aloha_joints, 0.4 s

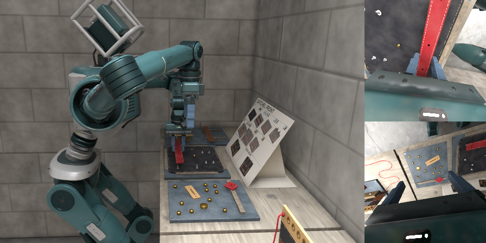R joints 140 62 -112 122 -59 97 -122, 333 -251 284, 0 0 -100, 0 100 0, 110. L joints 87 38 -102 128 80 -81 1, 323 110 48, 0 0 -100, -100 0 0, 31. Torso joints 321. Base. Camera 244 -1192 539, 7 96 -27, 100 -7 2
[1.522, 0.665, -1.774, 2.228, 1.393, -1.415, 0.012, 0.28, 2.442, 1.074, -1.960, 2.133, -1.032, 1.697, -2.128, 1.00, 0.321, 0.000, 0.000, 0.000]

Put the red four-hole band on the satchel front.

[1.493, 0.640, -1.789, 2.224, 1.355, -1.400, 0.042, 0.19, 2.442, 1.075, -1.960, 2.133, -1.032, 1.696, -2.128, 1.00, 0.321, 0.000, 0.000, 0.000]
